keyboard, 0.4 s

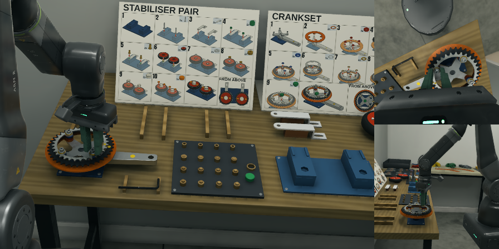R -184 657 829, 0 100 0, -94 0 35, 18. Base. Camera 737, 3 57 82, 100 -5 0

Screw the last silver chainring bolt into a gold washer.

> r1 x15
